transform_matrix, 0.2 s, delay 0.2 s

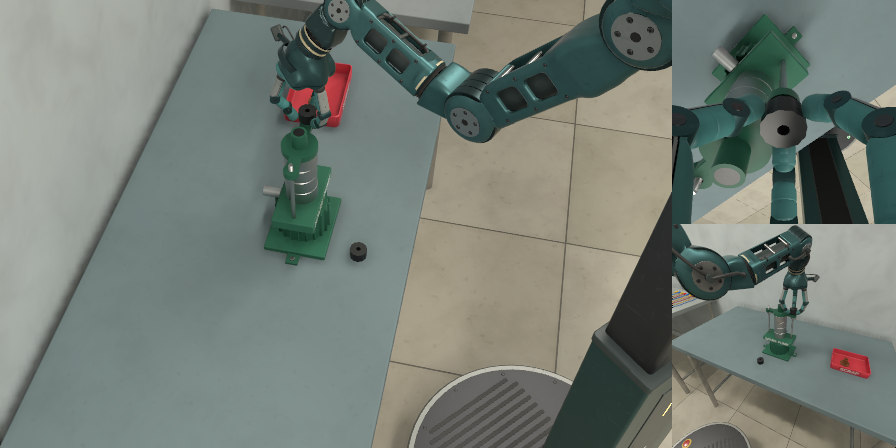R 561 182 254, 1 -1 -100, -52 -86 0, 31, tips 0 -25 152, 20 12 152, -21 12 152. Base. Camera -370 773 1363, 50 -35 -79, -57 -82 0
matrix: 0.855 -0.518 0.006 0.561 -0.518 -0.856 -0.005 0.182 0.008 0.001 -1.000 0.254; gripper: 0.031; thumb: 0.000 -0.025 0.152; index: 0.020 0.012 0.152; middle: -0.021 0.012 0.152
base: 0.000 0.000 0.000

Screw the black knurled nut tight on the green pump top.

matrix: 0.937 0.349 0.004 0.562 0.349 -0.937 -0.001 0.182 0.003 0.003 -1.000 0.255; gripper: 0.045; thumb: 0.000 -0.030 0.152; index: 0.027 0.016 0.151; middle: -0.027 0.016 0.152
